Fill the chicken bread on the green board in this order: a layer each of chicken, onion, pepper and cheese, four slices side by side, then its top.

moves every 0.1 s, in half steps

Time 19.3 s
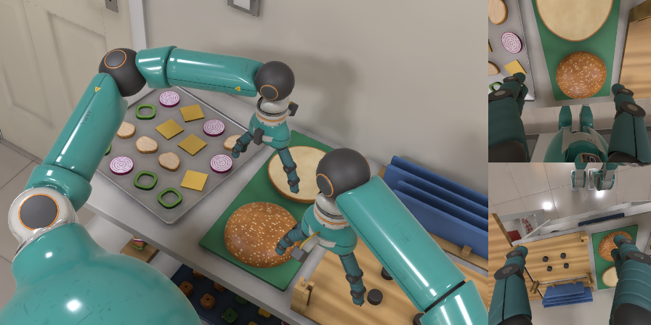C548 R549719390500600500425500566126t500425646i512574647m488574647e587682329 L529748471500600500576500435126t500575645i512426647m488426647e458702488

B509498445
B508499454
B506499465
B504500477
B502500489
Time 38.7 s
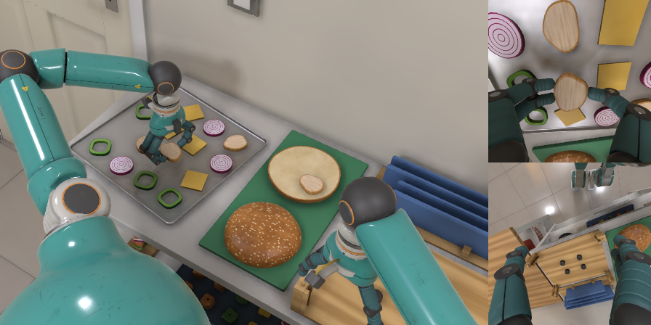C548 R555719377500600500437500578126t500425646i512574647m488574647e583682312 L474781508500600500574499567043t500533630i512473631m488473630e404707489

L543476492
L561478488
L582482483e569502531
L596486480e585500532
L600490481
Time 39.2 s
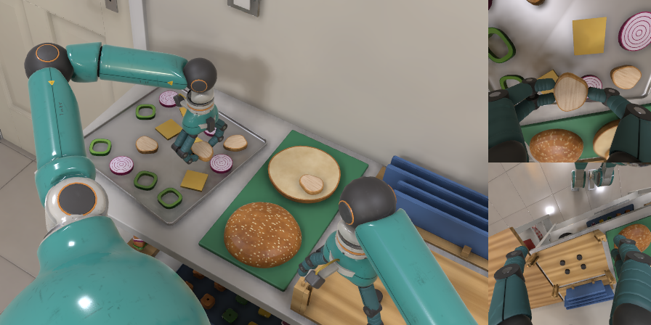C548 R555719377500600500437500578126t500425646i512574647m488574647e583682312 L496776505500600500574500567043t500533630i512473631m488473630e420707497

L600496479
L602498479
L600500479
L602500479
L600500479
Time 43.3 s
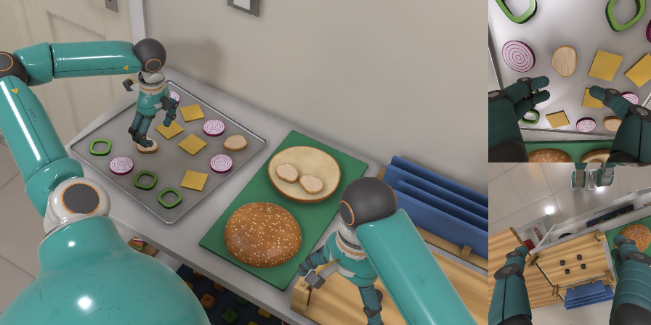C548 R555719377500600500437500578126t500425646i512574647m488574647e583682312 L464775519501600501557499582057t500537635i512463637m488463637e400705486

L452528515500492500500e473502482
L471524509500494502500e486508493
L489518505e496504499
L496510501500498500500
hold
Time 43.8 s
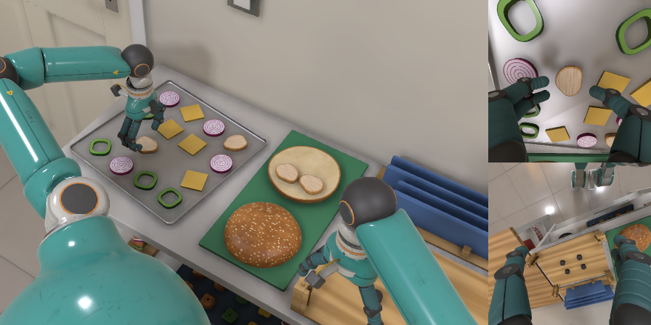C548 R555719377500600500437500578126t500425646i512574647m488574647e583682312 L458780520500600500554499584057t500537635i512463637m488463637e396706484

L500500500
hold
L502502500t500498498i500502497m500502497
L502512500t500497499i500502500m500502500
L502522500t500499498i500501498m500502498
L500528500t500498499i500501500m500501500
L500530500t500496499i500503499m500503499
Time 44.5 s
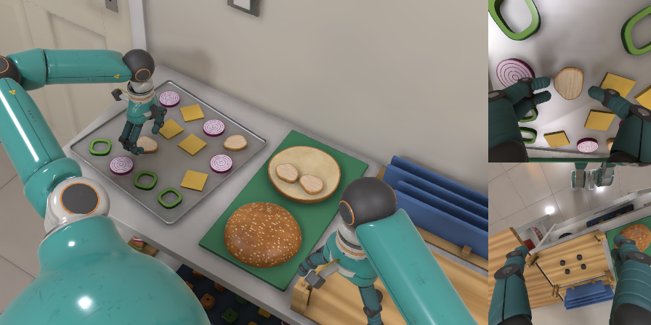C548 R555719377500600500437500578126t500425646i512574647m488574647e583682312 L459784520500600500554500584053t500535634i512465635m488466635e397706484

L500526500i500503500m500503500
L500518500t500502500i500500499m500499499
L500508500
Li500498499
Li500498500
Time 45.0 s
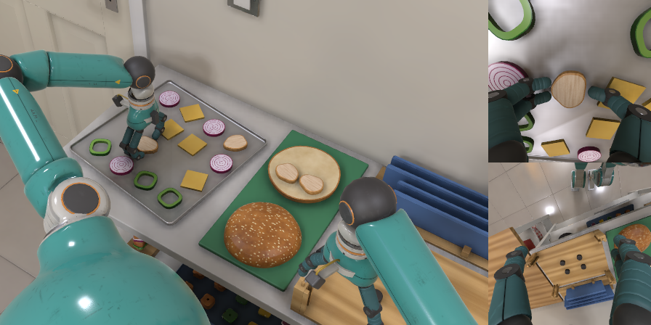C548 R555719377500600500437500578126t500425646i512574647m488574647e583682312 L459788520500600500554499584052t500535633i512467634m488466634e398706485

Li500498500
Lt500496497i500503497m500504497
L500504500t500494497i500504497m500505497
L500506500i500505497
Lt500498499i500504499m500504499
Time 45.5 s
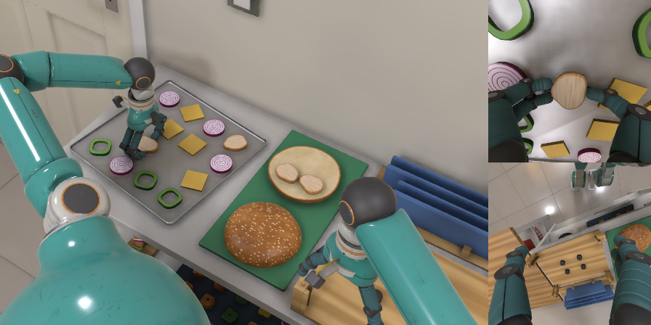C548 R555719377500600500437500578126t500425646i512574647m488574647e583682312 L459789520501600500554499584044t500531630i512470631m488470631e398706485

Li500505500m500504500
Lt500499500
Lt500502501i500501500m500501500
Lt500499499i500502499m500502499
Lt500497498i500503499m500503499
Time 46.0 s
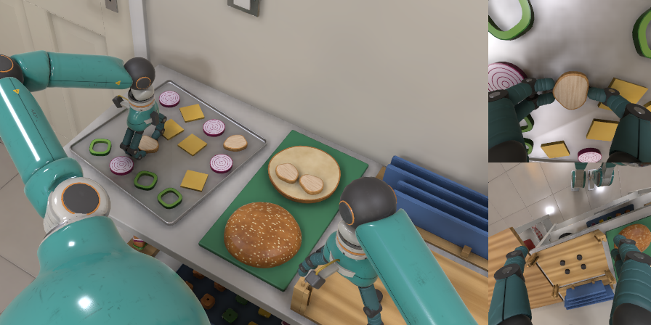C548 R555719377500600500437500578126t500425646i512574647m488574647e583682312 L459789520501600500554499584043t500533630i512472631m488472631e398706485

hold
hold
L500498500t500496499i500504499m500504499
L500494500
L500490500t500496499m500504499
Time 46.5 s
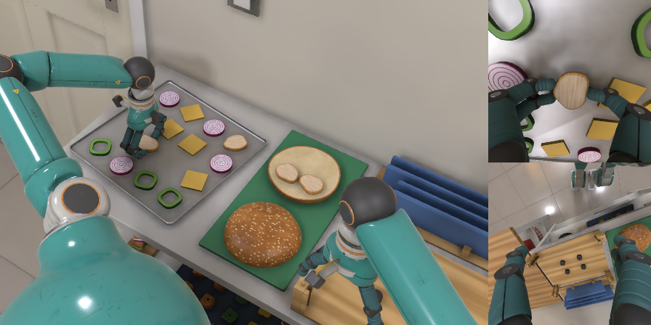C548 R555719377500600500437500578126t500425646i512574647m488574647e583682312 L459788520501600500554499584041t500531629i512474631m488474631e398706485

L502486500t500496499i500504499m500504499
L502478500
L500474500t500495499
L498476500m500504499
L498482500
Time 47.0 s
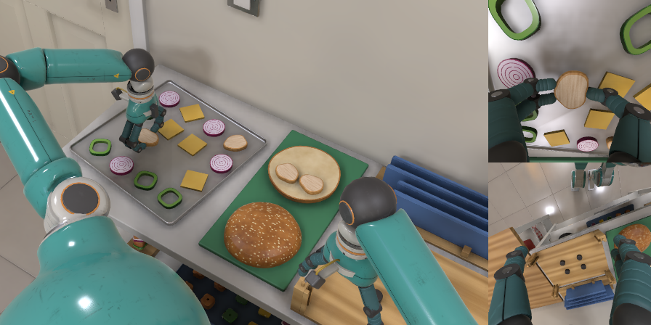C548 R555719377500600500437500578126t500425646i512574647m488574647e583682312 L459783520501600500554499584039t500531630i512474631m488474631e397706484

L500490500
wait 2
Lm500503499
L502498500
L510490498500506500500t500497499
L522482497500514500500
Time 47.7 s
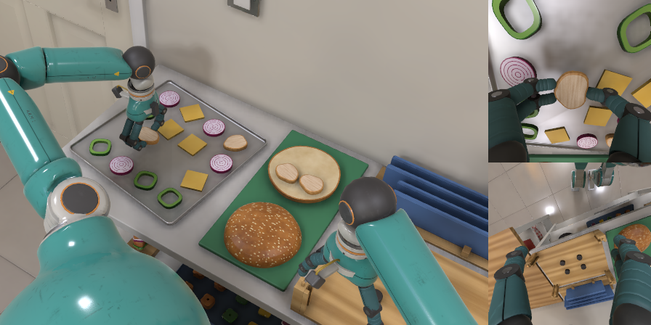C548 R555719377500600500437500578126t500425646i512574647m488574647e583682312 L460781520501600500555499583039t500531630i512474631m488475631e397706484

L542478495500520500500
L562478492500524500500
L581482488500526500500
L595486486500526500500
L601492485500526500500
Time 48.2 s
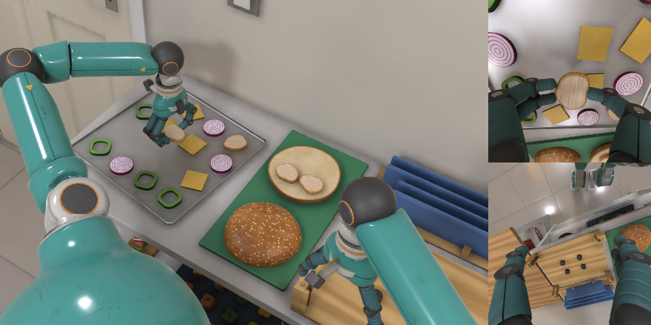C548 R555719377500600500437500578126t500425646i512574647m488574647e583682312 L478776518501600500572499569039t500531630i512475631m488475631e409707492

L601494485500526500500i500502500
L601498485500526500500e587506529
L601500485502526500500e589502523
L601500485502526500500
L599500485500526498500
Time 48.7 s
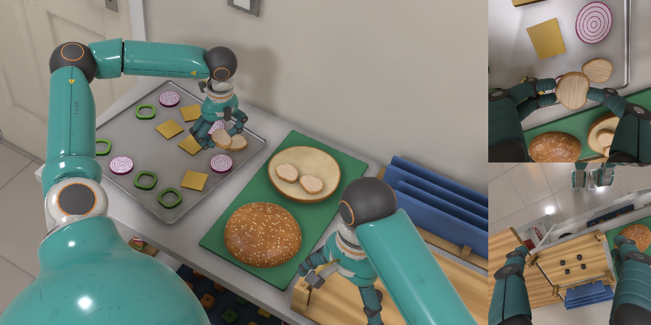C548 R555719377500600500437500578126t500425646i512574647m488574647e583682312 L503775515500600501586499551039t500531630i512474631m488475631e434709500

L599500485500526498500m500502500
L601498485500526500500
L601498485500526500500
L599500485502524498500
L593504485502526498500
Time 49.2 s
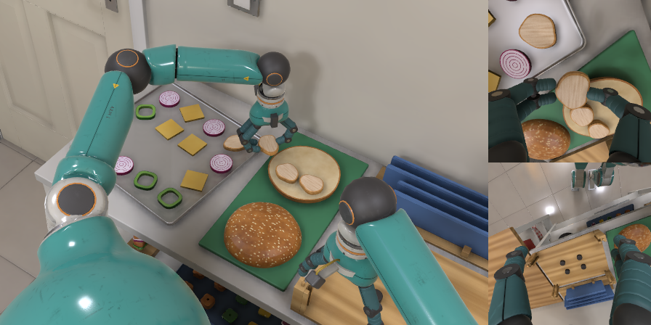C548 R555719377500600500437500578126t500425646i512574647m488574647e583682312 L534775511501600500597499526040t500531630i512474631m488474631e460712500

L583506487500526500500
L566514491500520500500
L548520493502516500500t500497499
L526522496
L512520497500502498500
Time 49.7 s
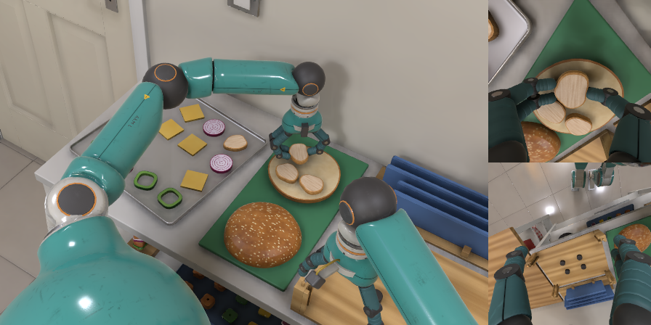C548 R556719377500600500437500578126t500425646i512574647m488574647e583682312 L550779509500600500600500509040t500531630i512474631m488474631e477717495

L504516499
L500510500
hold
hold
hold
Lt500498500i500502500m500502500
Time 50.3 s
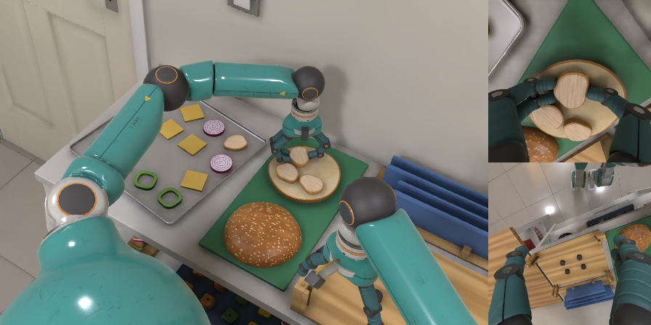C548 R555719377500600500437500578126t500425646i512574647m488574647e583682312 L550781509501600500600499509040t500531630i512474631m488474631e477718495

L500496500t500501502i500497502m500497502
L500492500t500504504i500492504m500492504
L500486500t500505504i500491504m500491504e502484498
L500482500e502484498
L500478500t500502501
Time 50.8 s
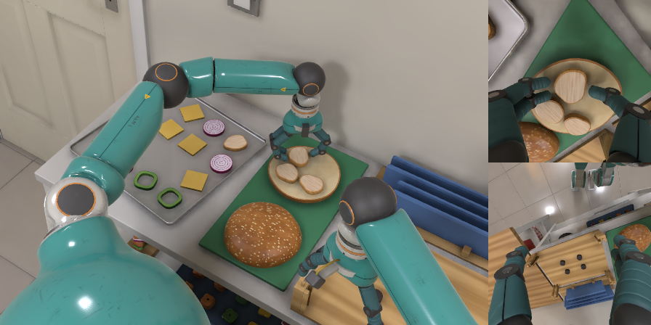C548 R555719377500600500437500578126t500425646i512574647m488574647e583682312 L550778509501600500600499509054t500536635i512465636m488465636e477715495

L500476500
L498472500
L479474509500498500500
L457482518500494500500
L437490529500490500500
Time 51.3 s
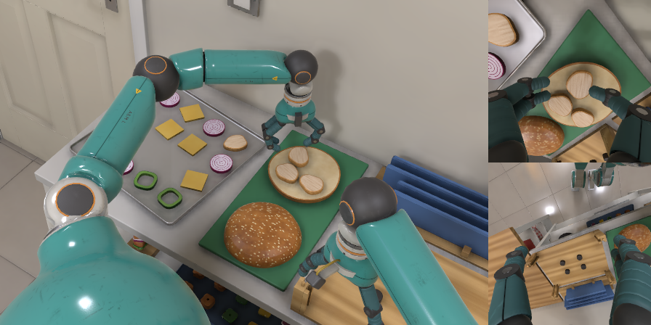C548 R555719377500600500437500578126t500425646i512574647m488574647e583682312 L544772512501600500599499512055t500536635i512465636m488465636e472712496

L426496533500488500500
L420500537500486500500
L420502535500486502500
L422506534498486502500
L424514534498488500500
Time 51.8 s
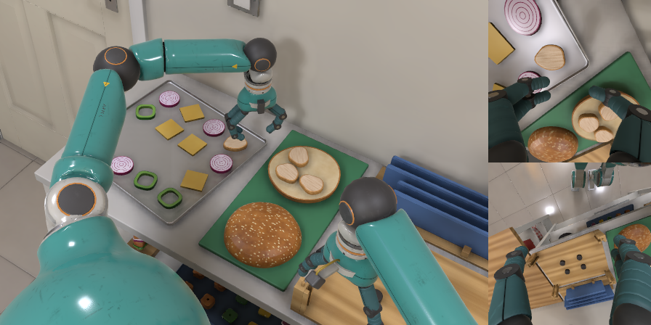C548 R555719377500600500437500578126t500425646i512574647m488574647e583682312 L522773521501600500597499525055t500536635i512465636m488465636e452711501

L437522529500488500500
L454526521500488500500
L474524512500488500500
L489520505500492502500
L496510501500496502500
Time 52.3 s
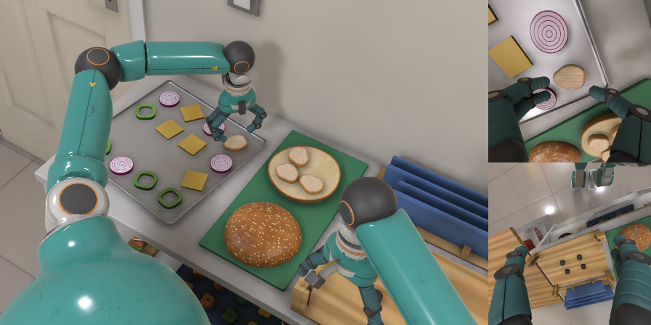C548 R555719377500600500437500578126t500425646i512574647m488574647e583682312 L513779524500600500594499534055t500536635i512465636m488465636e443713501

L500504500500498500500
L500500500
hold
L500500500t500502503i500497504m500496504
L502510502t500503504
L502522502t500502503e506502501
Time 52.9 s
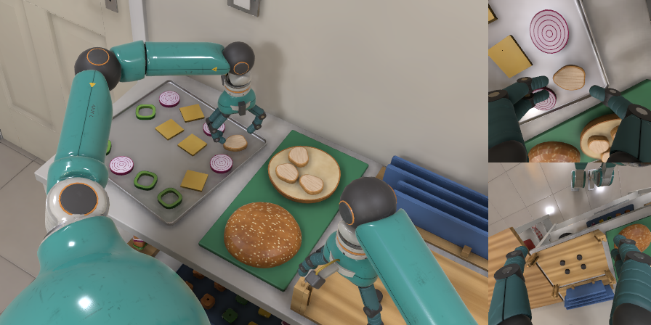C548 R555719377500600500437500578126t500425646i512574647m488574647e583682312 L513780525501600500594499534060t500538637i512462639m488461639e443713501

L500530502i500499501m500500501e506502501
L500530502
L500526500
L500518500t500501500
hold
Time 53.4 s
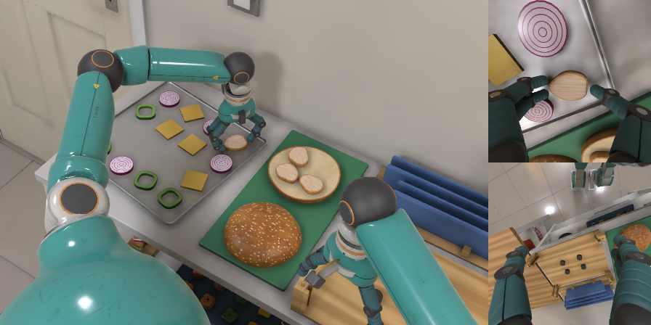C548 R555719377500600500437500578126t500425646i512574647m488574647e583682312 L513786525501600500594499534061t500539638i512461640m488461640e444715502

hold
L502500500
hold
L500502500t500498498i500504494m500504494
L500508500t500495493i500505493m500505493
L500514500i500505493m500505493
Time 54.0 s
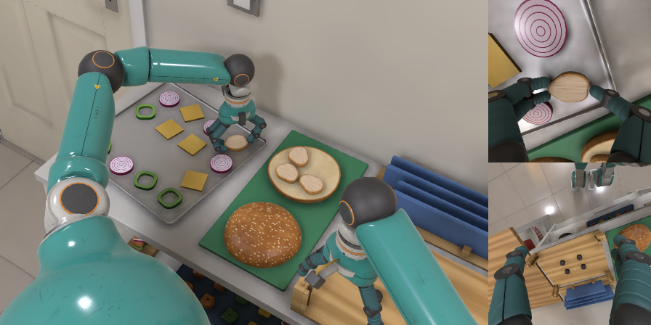C548 R555719377500600500437500578126t500425646i512574647m488574647e583681312 L513788525501600500594499534054t500536634i512466634m488466634e444715502

L500514500i500505495m500504495
Lt500498498m500504497
L498506498t500498499
Lt500496498
L498504500t500495500i500501500m500501500
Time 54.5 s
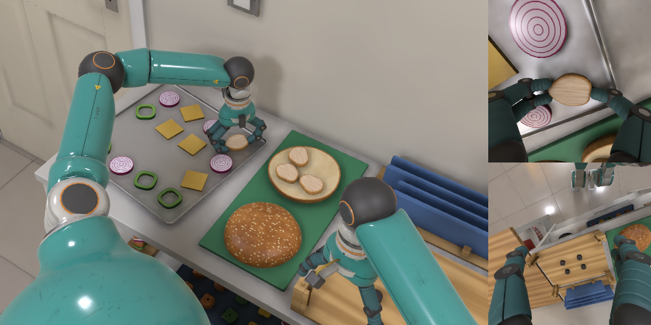C548 R555719377500600500437500578126t500425646i512574647m488574647e583682312 L513789525501600500594499534051t500536630i512468631m488469631e444716502

Lt500496501i500503499m500503499
Lt500495501i500504499m500504499
hold
L498500500
L498498498t500496499m500504499
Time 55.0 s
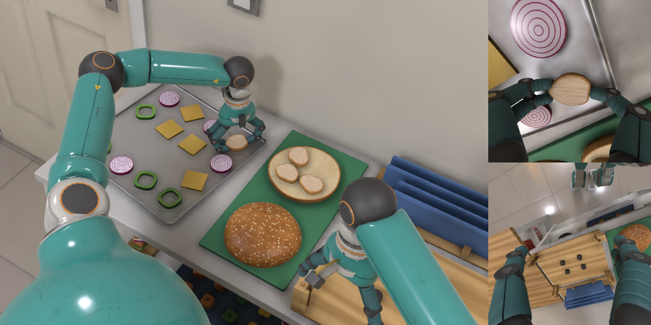C548 R555719377500600500437500578126t500425646i512574647m488574647e583682312 L513789525501600500594499534049t500535632i512469630m488470630e444716502

L500492500
L500486500t500496499
L500478500
L500474500
L500476500
